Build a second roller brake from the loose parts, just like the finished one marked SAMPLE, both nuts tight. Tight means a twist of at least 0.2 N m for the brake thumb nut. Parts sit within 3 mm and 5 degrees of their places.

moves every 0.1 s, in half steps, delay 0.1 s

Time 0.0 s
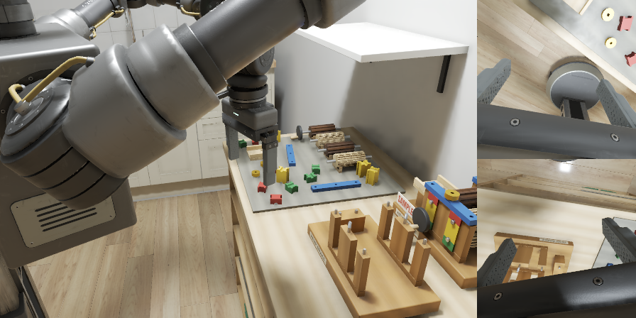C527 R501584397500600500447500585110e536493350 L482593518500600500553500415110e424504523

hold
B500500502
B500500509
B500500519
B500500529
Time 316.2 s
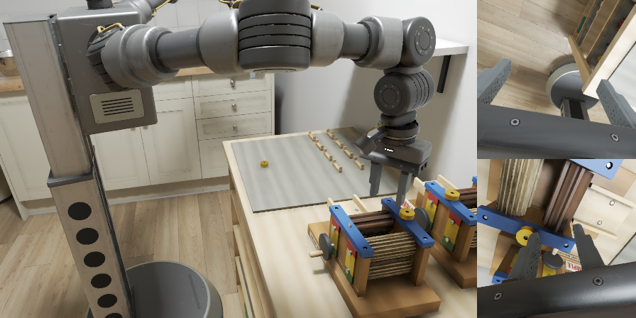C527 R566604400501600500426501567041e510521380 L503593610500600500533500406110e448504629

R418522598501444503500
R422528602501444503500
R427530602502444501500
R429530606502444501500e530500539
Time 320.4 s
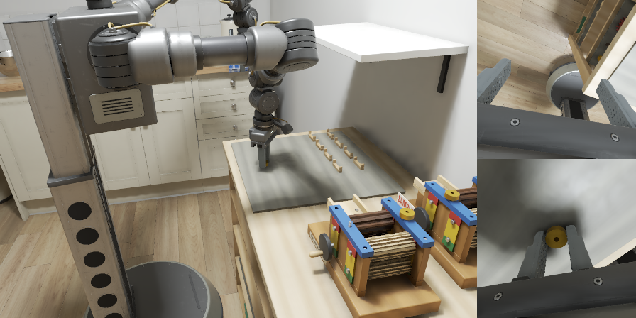C527 R514640507500600501459500409026e529539457 L503593611500600500533500406110e448504629

R520454416500460500500
R528458386500450500500
R532460377500444500500e501450382
R534460374500442500500
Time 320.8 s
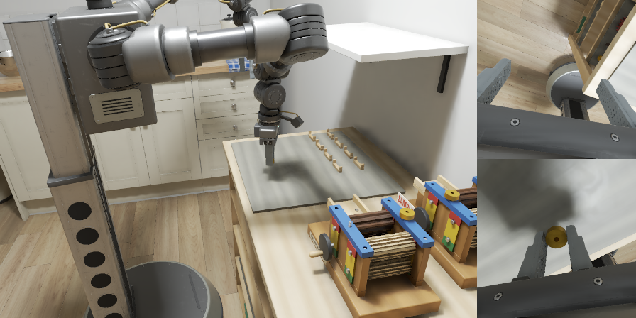C527 R519630487500600501489501401026e531528436 L503593610500600500533500406110e448504629

R534460374498442499500
R533460376498444499500
R532460377498444499500
R533460376499444502500e454488363
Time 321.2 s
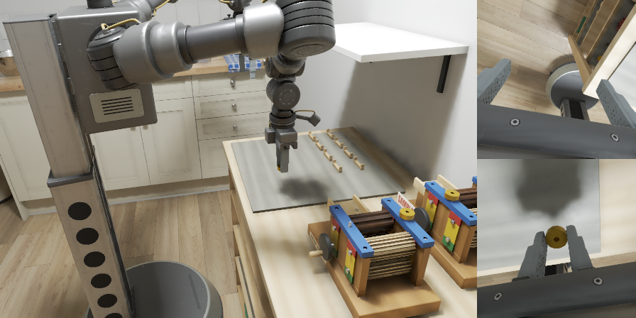C527 R525623465501600501524500403026e528522417 L503593611500600500533500406110e448504629

R533462376499442502500
R534462374500442500500
R533460376498442499500
R533460376498444499500
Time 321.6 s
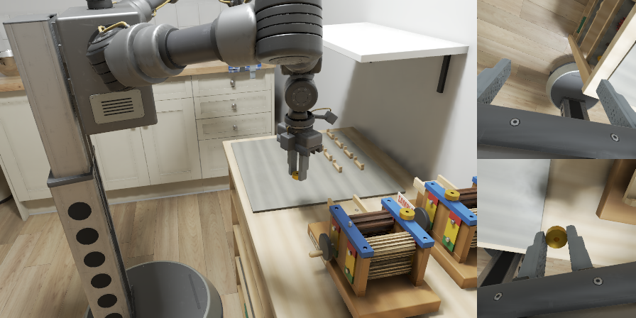C527 R532615437500600501563501422026e514520385 L503593610500600500533500406110e448504629

R535460377498442499500
R533462376498442499500e435496425
R534462374498442499500
R536466375498442499500
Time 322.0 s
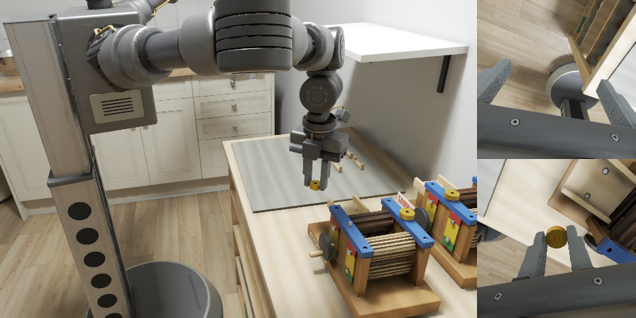C527 R538608416500600501585500448026e504520372 L503593610500600500533500406110e448504629

R534474374497442501500
R533484380497444501500
R531492388498448499500
R526500412498460499500e486502488
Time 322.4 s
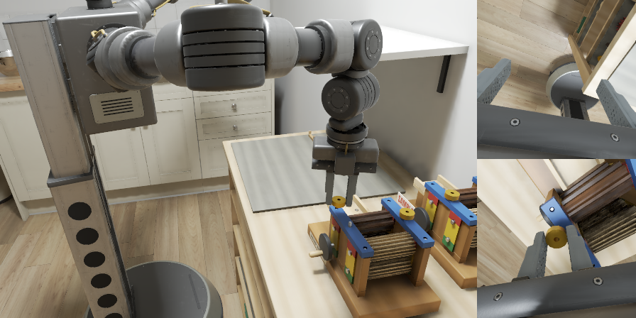C527 R544603392499600501599501484026e494522363 L503593610500600500533500406110e448504629

R518502437498472499500
R511504470496484498500
R505506489
hold
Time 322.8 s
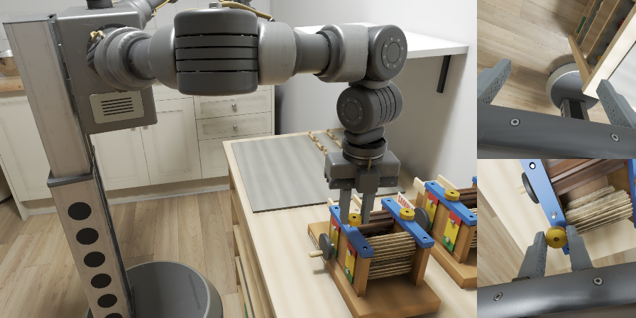C527 R547604381500600500600500501026e492523361 L503593610500600500533500406110e448504629

R502500501500500500500
hold
hold
R499500502
R499502506
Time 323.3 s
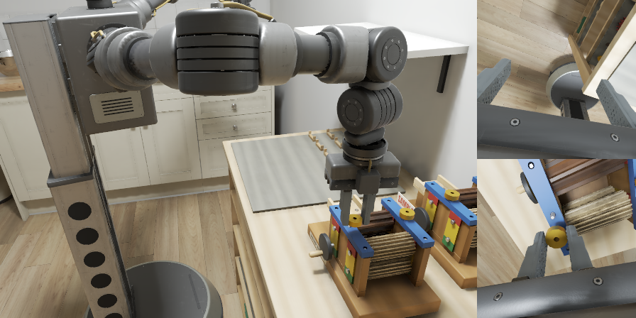C527 R548605381500600500600500501026e492523361 L503593610500600500533500406110e448504629

R500502509
R499502511
R499502511
R499502511
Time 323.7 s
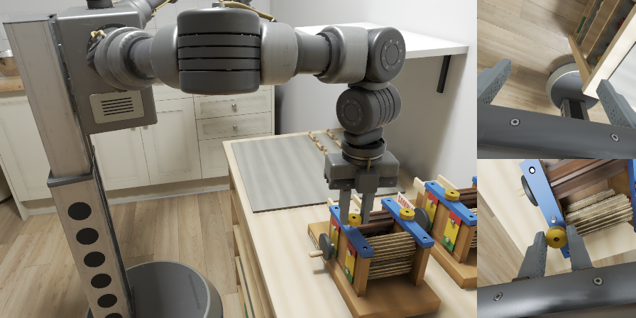C527 R547605382500600500600500501026e493523362 L503593610500600500533500406110e448504629

R500500509
R500500509
R499502511
R497502510
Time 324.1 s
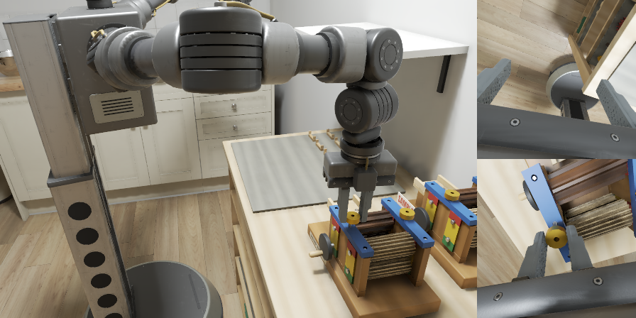C527 R547605384500600500600500501026e494523362 L503593610500600500533500406110e448504629

R498504508
R498504504
R500506500
R500506500
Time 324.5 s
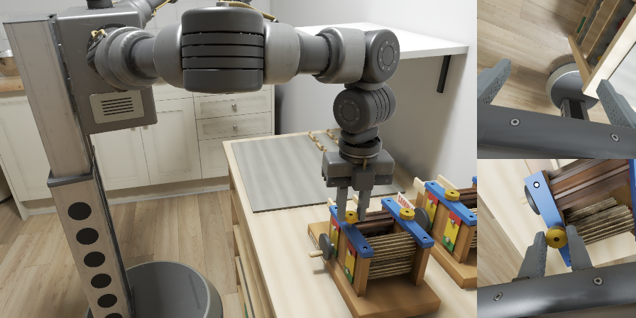C527 R547606386500600500600500501026e494523362 L503593610500600500533500406110e448504629

R500508500
R500508500
R500506500
R500506500
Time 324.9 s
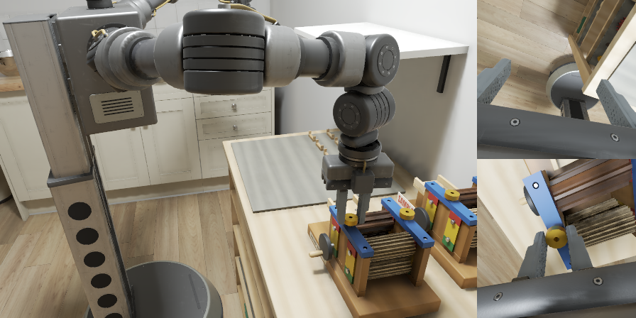C527 R547608386500600500600500501026e494524363 L503593610500600500533500406110e448504629

R500500500
hold
hold
hold
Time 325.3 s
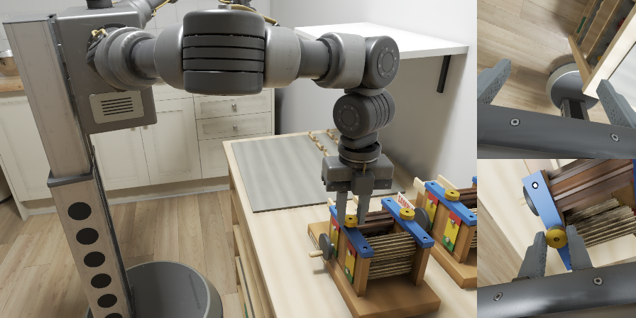C527 R547608386500600500600500501026e494524363 L503593610500600500533500406110e448504629

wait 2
R500500500500504500500
R500500500500528500500
R500500500500556500500
R500500500500586500500
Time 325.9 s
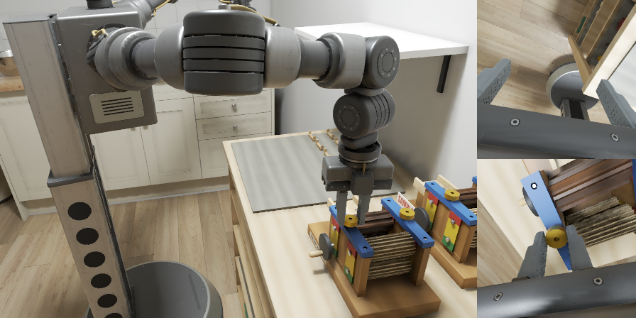C527 R547608386500600500600500495026e494524363 L503593610500600500533500406110e448504629

R500500500500606500500
R500500500500616500500
R499500502500618500500e500500500
R499500502500618500500
